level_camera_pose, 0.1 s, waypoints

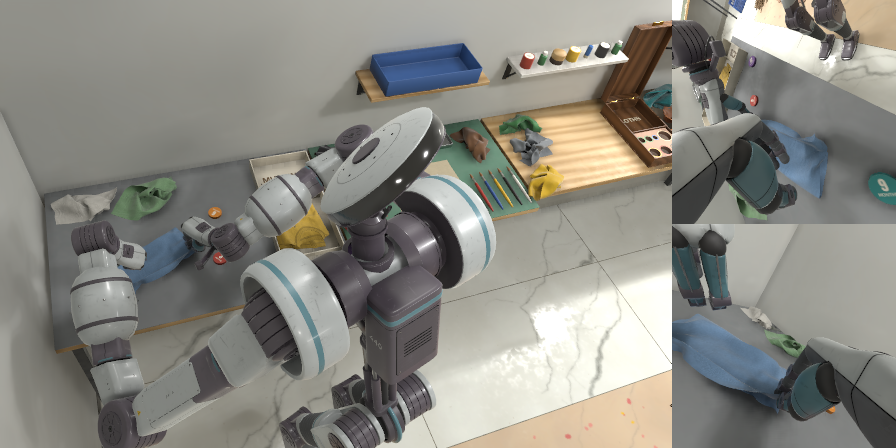R -285 1494 1049, -18 96 19, -65 -26 71, 0, tips 21 53 152, 30 65 156, 6 55 151. L -474 1421 925, -50 79 36, -86 -43 -27, 36, tips 21 -30 154, 30 -86 155, 6 -87 155. Base. Camera 1531, 8 78 61, 99 -10 0
R429874512482596519435474571000t500500500i500500500m500500500 L381855481450579536414457473036t500500500i500500500m500500500 B500500500

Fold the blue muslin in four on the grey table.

R429874513t504528487i498476489m501496498 L383855480449582527420466451042t500503500i500497500m500497500 B500501500
